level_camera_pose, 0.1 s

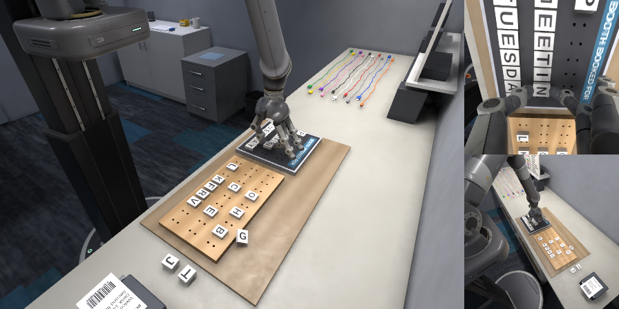R 126 533 776, 0 100 -1, 81 0 -58, 29, tips 0 -27 176, 30 108 170, 0 25 178, -30 106 172. Camera 1373, -1 60 80, 100 2 0
R532633444500600499581500442029t500500500i500500500m500500500r500500500

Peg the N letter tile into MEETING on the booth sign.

R532635444500600499581500442014t500506498i500501499m500490497r500502499
